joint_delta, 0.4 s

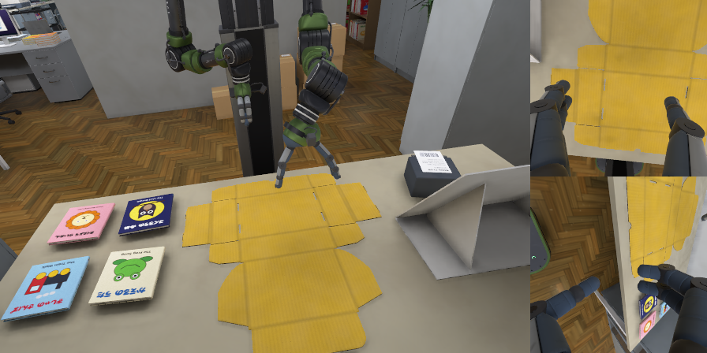R joints -41 -20 126 3 -108 42, 341 -61 143, 59 0 -81, 81 0 59, 46, tips 0 -32 129, 12 31 130, -12 31 130. L joints -9 25 72 35 -76 91, 682 73 145, 31 5 -95, 1 -100 -5, 126, tips 0 75 145, 12 -74 147, -12 -74 147. Torso joints 716. Base. Camera 1246 -61 595, -80 4 -61, 11 99 -8

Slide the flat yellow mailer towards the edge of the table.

R499503512500485501501t500500501i500500501m500500501 L501500514498488508500 T469 B500500500
